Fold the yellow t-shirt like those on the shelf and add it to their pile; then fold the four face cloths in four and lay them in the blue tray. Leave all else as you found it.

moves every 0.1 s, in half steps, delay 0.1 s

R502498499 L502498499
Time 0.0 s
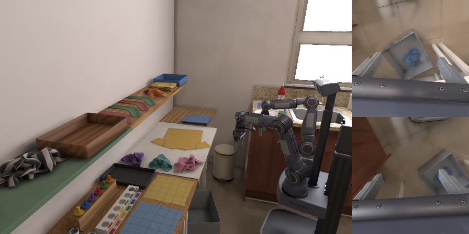C519 R673702730500600500446500416110e748631710 L611703665500600500446500416110e653633600

R502496499 L502496499
R502486499e498488501 L502488499e500488500
R501474497e498474501 L502474499e500474500
R501462497e498460501 L501462497e500460500
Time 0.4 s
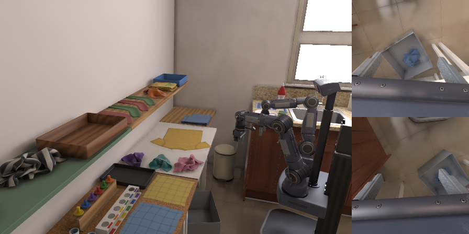C519 R673698730500600500446500416110e748628710 L611699665500600500446500416110e653630600

R501454497e498456501 L501452497e500456500
R500444500e500454500 L502444499e500454500
R500444500e500454500 L502444499e500456500
R502450499e500454500 L502450499e500456500
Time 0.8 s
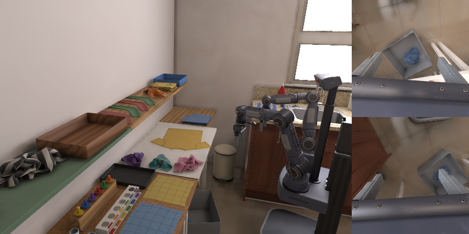C519 R673689730500600500446500416110e748619710 L611690665500600500446500416110e653621600

R502456499e500456500 L499454498e498456501
R502456499e500456500 L499456498e499458503
R501454497e498456501 L502454499e501456502
R501454497e500456500 L502454499e500456500
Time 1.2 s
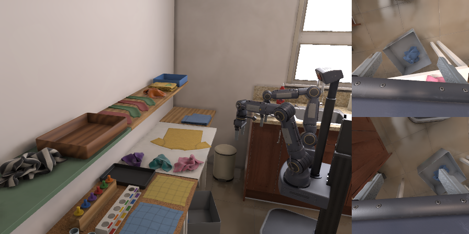C519 R673680730500600500446500416110e748610710 L611680665500600500446500416110e653612600

R502456499e498456501 L502456499e498456501
R502458499e498456501 L501458497e498458501
R502458499e498456501 L502458499e500456500
R501454497e500454500 L502454499e500456500
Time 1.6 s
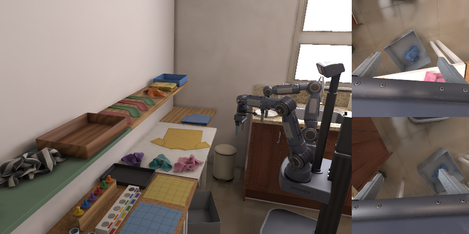C519 R673670730500600500446500416110e748601710 L611671665500600500446500416110e653603600

R501454497e500456500 L502454499e501456502
R501456497e500456500 L501456497e500456500
R502456499e500456500 L501456497e500456500
R502458499e498456501 L501458497e498456501
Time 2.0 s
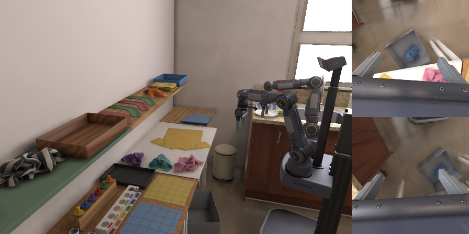C519 R673661730500600500446500416110e748592710 L611662665500600500446500416110e653594600

R502464499e498456501 L502464499e498456501
R502478499e498466501 L502476499e496468502
Le499486503
R501496497
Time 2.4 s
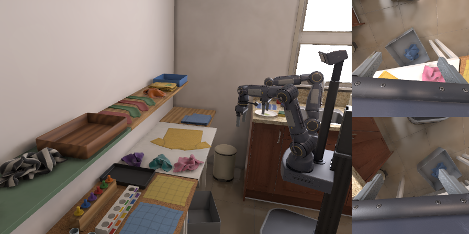C519 R673657730500600500446500416110e748586710 L611658665500600500446500416110e653588600

R501496497
hold
hold
hold
B505497502
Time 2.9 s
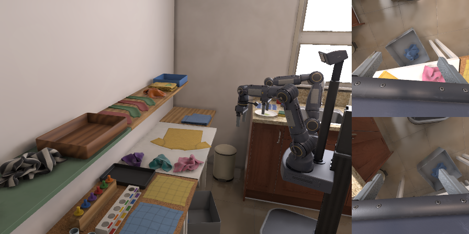C519 R673657730500600500446500416110e748586710 L611658665500600500446500416110e653588600

B512493505
B521487509
B530483513
B538478517
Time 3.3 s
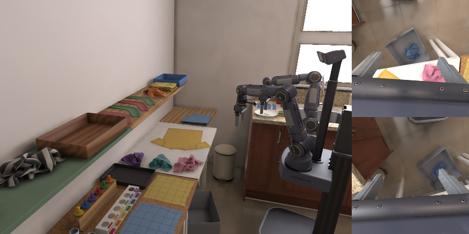C519 R669657734500600500448500415110e742586718 L607658669500600500448500415110e650588606

B544475519
B551470522
B556468524
B559466526
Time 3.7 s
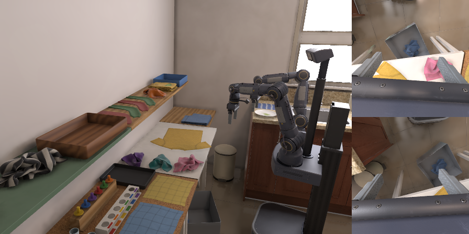C519 R650657753500600500453500412110e726586739 L593658683500600500453500412110e641588622

B563465527
B563465528
B564464528
B562465527
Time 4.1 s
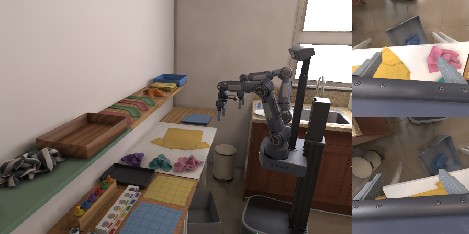C519 R629657770500600500460500409110e703586765 L577658697500600500460500409110e627588641

B559466526
B556468524
B552470523
B546474520
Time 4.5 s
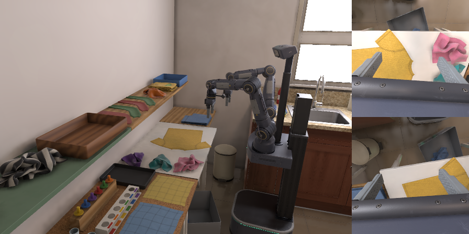C519 R606657787500600500466500406110e681586787 L560658710500600500466500406110e614588658

B539477517
B532481514
B525485511
B516491507
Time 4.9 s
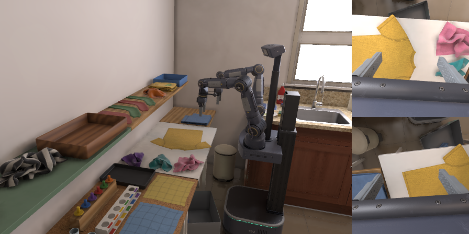C519 R590657798500600500471500404110e667586799 L547658719500600500471500404110e606588667

hold
hold
hold
hold
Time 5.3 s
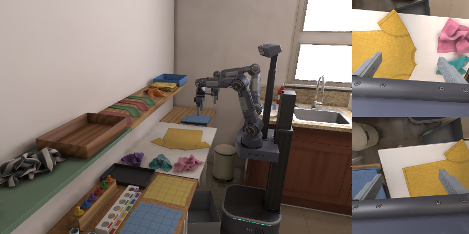C519 R588657798500600500472500404110e666586800 L546657719500600500472500404110e605588668

hold
hold
hold
hold
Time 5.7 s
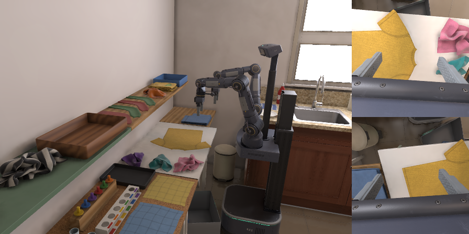C519 R588657799500600500472500404110e665586800 L546658719500600500472500404110e605588669

L496460506502500510500
L489422511506500519500
L487398514508500525500
L488400514508500525500
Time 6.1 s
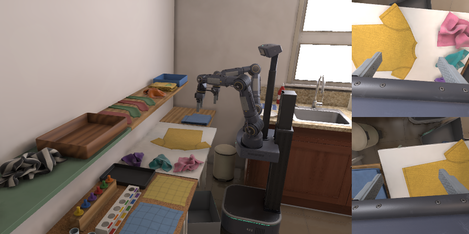C519 R588657799500600500472500404110e665586800 L544645721490599503472500404110e608587667

L487402514507500525500
L487400514507500525500
L487400514507500525500
L488400514507500525500
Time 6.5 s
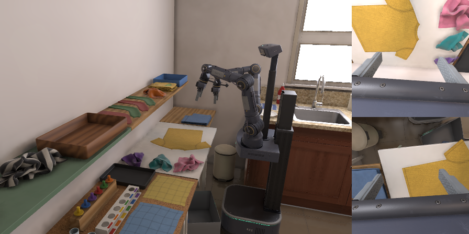C519 R588657799500600500472500404110e665586800 L541622725470595509472500404110e612585666

L488402514508500525500
L487400516508500525500
L487402514507500525500
L487400514507500525500
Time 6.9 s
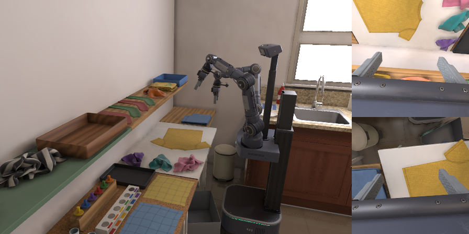C519 R588657799500600500472500404110e665586800 L538602728454588513472500404110e613585668

L488398514507500525500
L488396514508498525500
L488398514507498525500
L488406514507500525500
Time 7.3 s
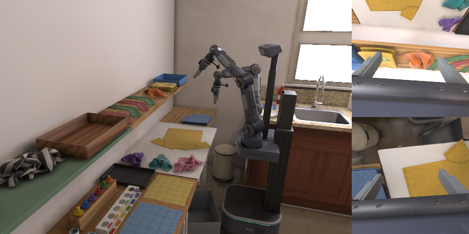C519 R588657799500600500472500404110e665586800 L535581731440578517472500404110e612585675

L492440508504500516500
L498474501
L501496497501500502500
hold
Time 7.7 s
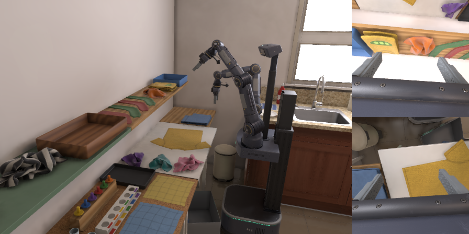C519 R588657799500600500472500404110e665586800 L534576732436574519472500404110e611585679

hold
L502500499
hold
R496508502500492500495 L505522502497506499495
R490526507500480500500 L515560504491516495500
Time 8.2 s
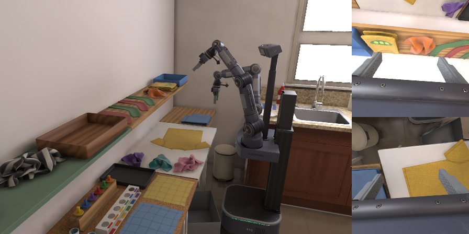C519 R588657799500600500473500404110e665586800 L534577732436575519471500404110e612585677

R484540509500470500490 L521590504488524492491
R481544510500466500500 L524600505487528490500
R481544510500466500495 L524602505487528490493
R481544512501466502500 L525600507485528491500
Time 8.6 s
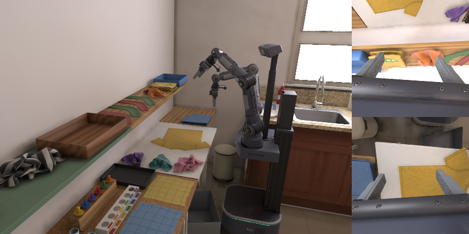C519 R583667801501600500498500400096e659586801 L539600733446581523452493413096e616584666

R481546512501466502495 L525602507485528491495
R481544512500466500500 L525602507487528490500
R481544510500466500495 L524602505487528490496
R481542510501466502500 L524598505488528492500
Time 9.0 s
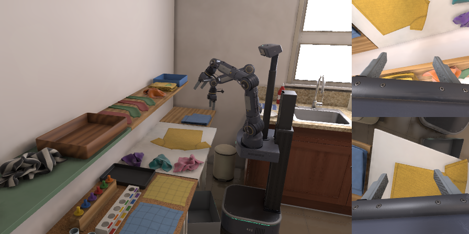C519 R579677804500600500523500403086e652588803 L543621735456586525435488425087e618585661

R482544510501466502495 L524600505485528491495
R483542512500468500500 L524600505487528490500
R481544510500466500495 L524602505487528490495
R479544513501466502500 L524602505487528490500
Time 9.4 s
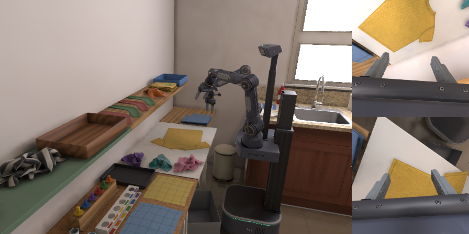C519 R575685806501600500542500409076e645591805 L547639736465590525422487438077e617585660

R481544510501466502495 L524600505485528491496
R481542512500468500500 L524598505486528493500
R481542510500466500496 L524600505488528492495
R481544510500466500500 L523600503488528492500
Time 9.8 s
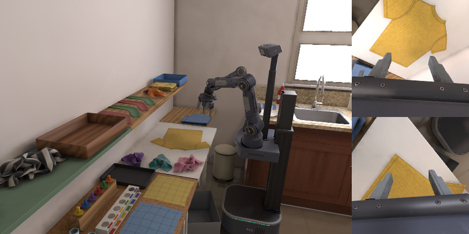C519 R571694809500600500563500422067e638594808 L552660737475594522411486456068e612586663

R482544510501466502495 L523602503485528491495
R481544512501466502500 L523598503485528491500
R481542512500466500495 L523598503487526490496
R482544510500466500500 L523598503488526492500
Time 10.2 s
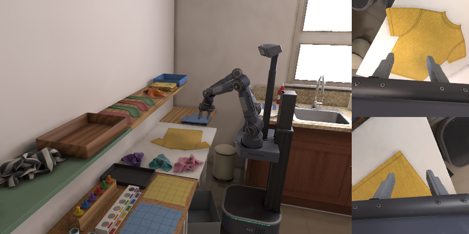C519 R567704811500600500580500440057e631599811 L556681738485597516404489476059e603588670

R481542510501468502495 L523598503488528492495
R483544512501468502500 L523598503486528493500
R481544512500466500495 L522600501485528491495
R481544510500466500500 L522598501487528490500
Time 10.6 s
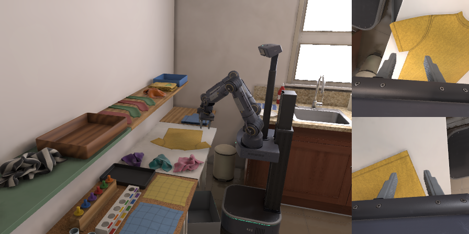C519 R562714814500600500593500463047e625606815 L561704739494600508400494499049e593594680

R481544510500466500495 L522600501487528490496
R481544510501466502500 L523600503488528492500
R484532509501474502500 L516578502490522496500
R493516503500486500500 L509540501
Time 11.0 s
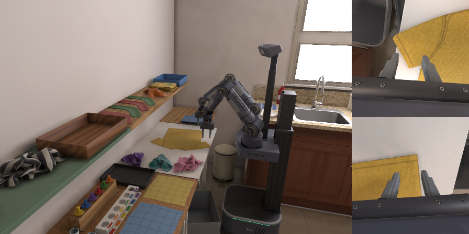C519 R558722816500600500599500483042e619612818 L564722740500600500401500516045e583603691

L504508498
hold
hold
hold
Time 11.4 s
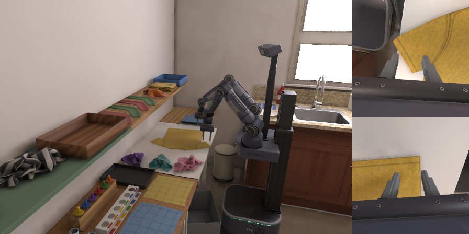C519 R559722816500600500599500484042e619613818 L565722740500600500401500516045e582604692

hold
R504496498 L501496497
hold
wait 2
R499520498 L502520499
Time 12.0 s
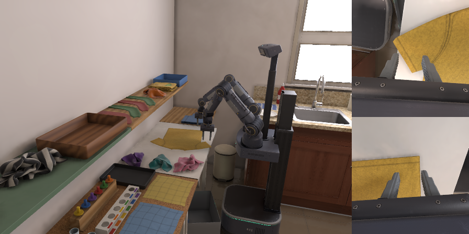C519 R559722816500600500599500484042e619613818 L565722740500600500401500516045e583603692

R497540499 L502542499
R496554500 L501556497
R496550500 L499550498
R499536498 L501536497500500500500
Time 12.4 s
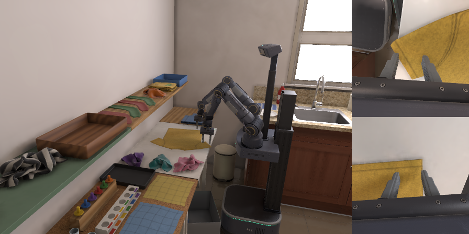C519 R558731816500600500599500484042e614618819 L564731739500600500401500516045e579609697

R502518499 L502518499
R502506499 L502508499
R502506499 L502508499
hold
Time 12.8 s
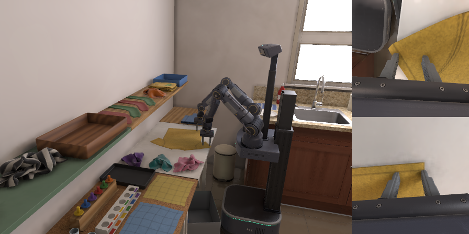C519 R558735816500600500599500483042e613620819 L565735740500600500401500516045e578610698

hold
R501500497
hold
hold
R502500499 L502502499
R502502499 L502504499
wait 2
R502502499500500500490 L502504499500500500490
R502502499500500500490
R502502499500500500490
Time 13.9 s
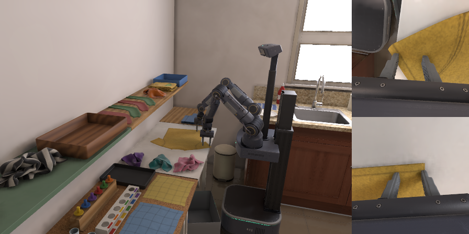C519 R558735816500600500599500484042e613620819 L565735740500600500401500516045e578611699

hold
hold
hold
R502502499500500500491 L501502497500500500490
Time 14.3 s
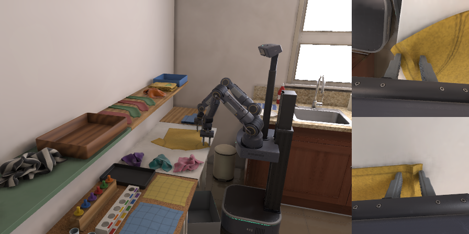C519 R558735816500600500599500484032e613620819 L565735740500600500401500516035e578611699

hold
hold
hold
R502502499499500498492 L499504498500500500490
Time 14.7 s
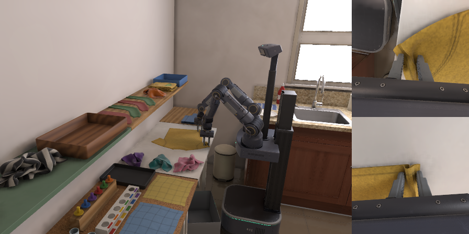C519 R558735816499600500599501484017e613620819 L565735740500600500401500516019e577611698

L499504498500500500490
hold
R504502498502500499500
R504502498502500499492 L501502497501500502492
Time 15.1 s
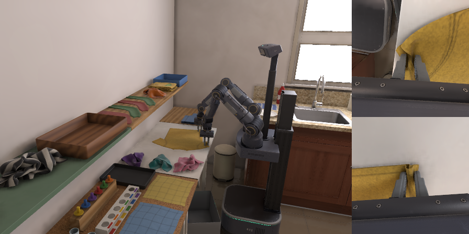C519 R558735816500600500599500484009e613620819 L564735740500600500401500517009e577611698

R504502498500500500492
R502502499500500500503 L501504497500500500503
hold
hold
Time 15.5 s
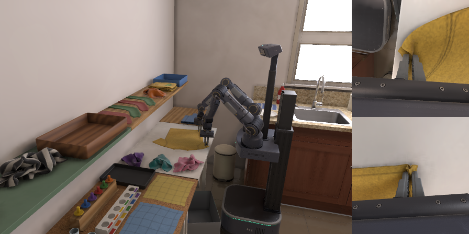C519 R558735816500600500599500484008e613620819 L564735740500600500401500517007e577611698

hold
R502502499500500500495 L501504497500500500495
hold
hold
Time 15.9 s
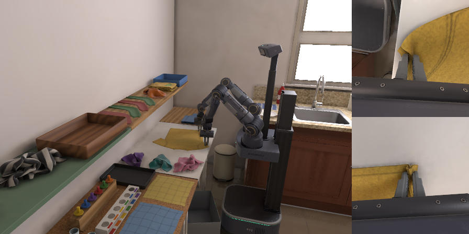C519 R558735816500600500599500484004e613620819 L564735740500600500401500517009e577611698

hold
hold
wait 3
R501494497 L501496497
R501488497 L501490497
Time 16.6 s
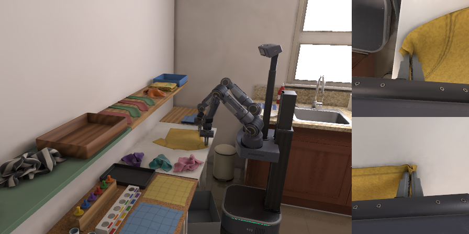C519 R558735816500600500599500484003e613620819 L564735740500600500401500517003e577611698

R501482497 L502484499
R506482498 L506482498
R519486494 L517488493
R532494488500502500500 L528494488500502500500
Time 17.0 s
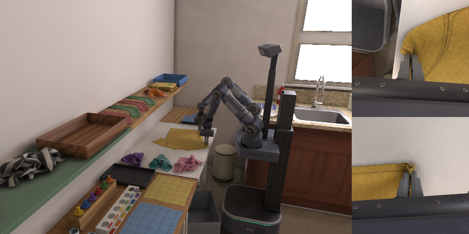C519 R558732816500600500599500484003e615618819 L565732739500600500401500517003e579609697

R542496486500504500500 L535496485
R544496486 L537498484500504500500
R544498486500502500500 L535498485
R541498485500502500500 L535498485500502500500
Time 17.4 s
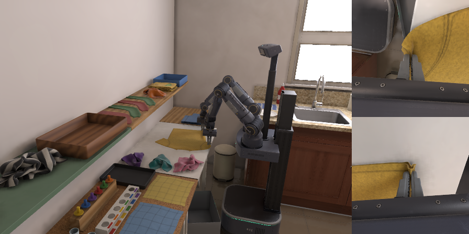C519 R566731813500600500598500482003e619613818 L572732737500600500402500518003e582606697

R543498484499504498500 L535498485500502500500
R544498486 L537498484500504500500
R544498486500502500500 L535498485
R544498486500502500500 L535498485500502500500
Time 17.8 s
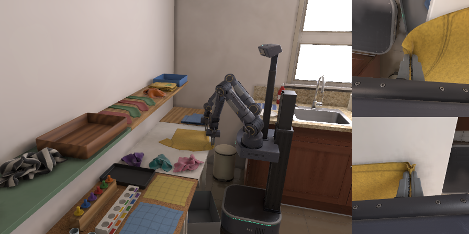C519 R575731810500600500598500480003e622609817 L578731734500600500402500520003e585603698

R541498485500504500500 L535498485500502500500
R541498485 L535498485500504500500
R543496484500502500500 L536498482
R540496487500502500500 L534498483499504498500
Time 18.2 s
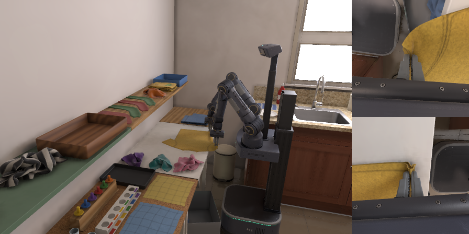C519 R584731807500600500598500478003e625606815 L586731731500600500402500522003e589601699

R527498491 L524498490
R511498495
L502500499500500500500
hold
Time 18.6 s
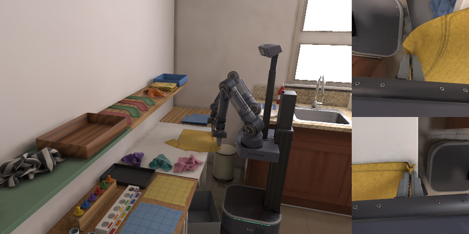C519 R587731806500600500597500477003e626605815 L589731730501600500403501523003e590600699

hold
hold
R497494499 L489480500
R494486501 L476460504
R492482501 L470450506
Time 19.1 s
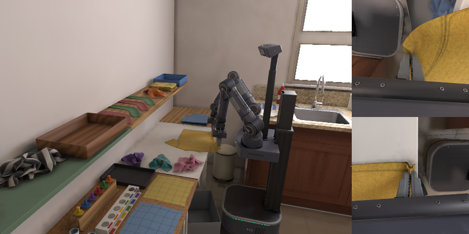C519 R587730806500600500597500477003e627604815 L587729730500600500403500523003e590599695

R492482501 L470452506
R488484503500500496500 L462456508498500496500
R486484502498500490500 L455458511499500492500
R484486503497500488500 L448462511497500488500
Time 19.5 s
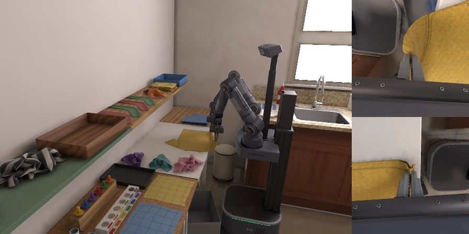C519 R584727807503600499597497478003e627604815 L579718732503600499403503523003e589597686

R484486503497500488500 L450466510497500488500
R482486503498500486500 L446476512496500486500
R482490503497500484500 L445488513496500484500
R480494504497500484500 L443496514497500484500
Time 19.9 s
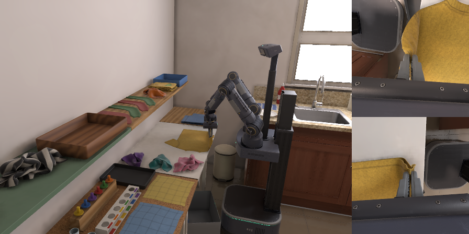C519 R580724808513599497597487478003e624607816 L567713735513599496404514523003e583602684

R482494503496500484500 L443500514497500484500
R482498503496500484500 L444512511497500484500
R486506502496500484500 L446526510496500484500
R487510501497500482500 L446532512496500484500
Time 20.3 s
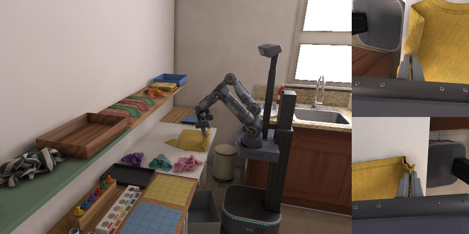C519 R577724809523597495595477478003e618612817 L557715737523597495406524522003e573612687

R489510500497500482500 L449534513496500484500
R494512501497500484500 L453538511496500484500
R498516501496500486500 L460542508496500486500
R502518499496500486500 L464546507496500486500
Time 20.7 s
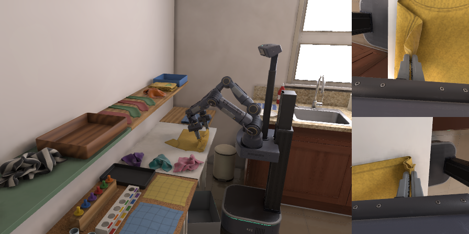C519 R575727809534594492591465479003e612619817 L547722740534594491409535521003e565626693

R502518499496500486500 L466544506497500488500
R502510499 L479528502499500492500
L494510501
L502498499
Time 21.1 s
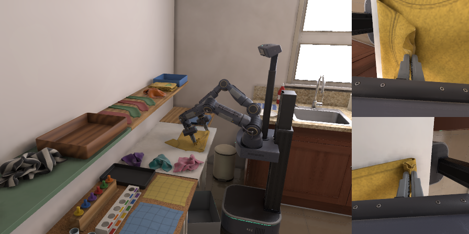C519 R575730809541591490588458480003e609623817 L541730741541590490412543521003e561636696

hold
hold
R496500500502500506510 L496500502502500506510
R494500501503500512517 L492500501504500514517
